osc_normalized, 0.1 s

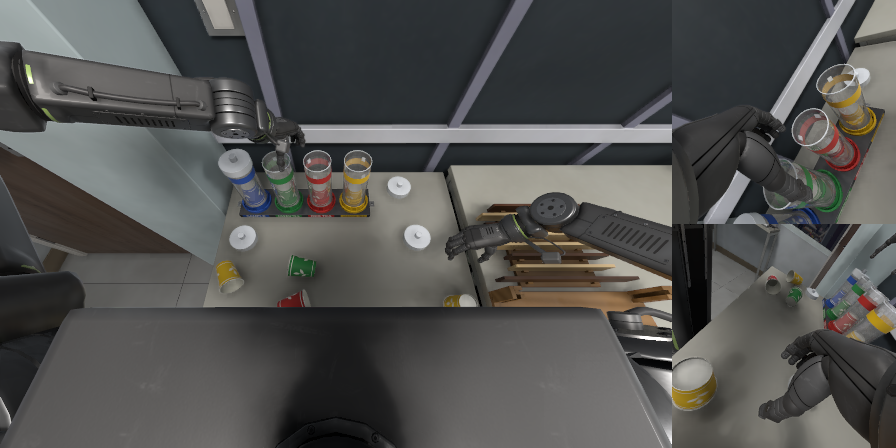R 301 -338 90, -21 0 -98, 16 99 -3, 63, tips 12 2 105, 18 77 105, 3 77 105, -11 78 102, -22 76 91. L 510 106 241, 0 1 -100, -90 44 1, 75, tips 13 5 104, 18 -83 105, 3 -83 105, -10 -83 102, -23 -82 89. Base. Head 0 63. Camera 117 -1 648, 45 0 -89, 0 -100 0

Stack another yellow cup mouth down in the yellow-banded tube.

[-0.125, -0.014, -0.011, 0.011, 0.041, 0.096, -0.56, 0.000, 0.000, 0.000, 0.000, 0.000, 0.000, 0.000, 0.000, 0.000, 0.000, 0.000, 0.000, 0.000, 0.000, 0.000, -0.034, 0.128, 0.027, -0.009, -0.003, -0.012, -0.86, 0.000, 0.000, 0.000, 0.000, 0.000, 0.000, 0.000, 0.000, 0.000, 0.000, 0.000, 0.000, 0.000, 0.000, 0.000, 0.000, 0.000, 0.000, 0.000, 0.000]
